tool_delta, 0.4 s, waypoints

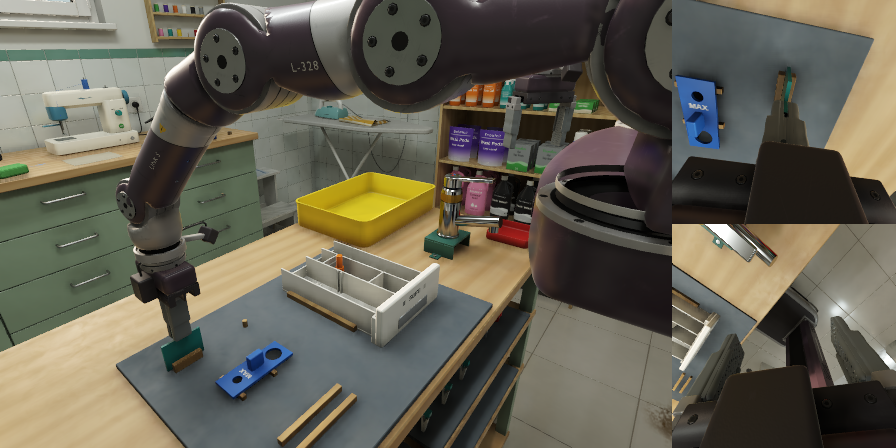R 390 166 771, -1 100 1, 99 1 15, 94. L -262 395 501, 0 100 -1, -75 0 66, 3. Base. Camera 473, -1 40 92, 100 3 0

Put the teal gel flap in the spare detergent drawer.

R500500500 L474492460500500500498 B500500500
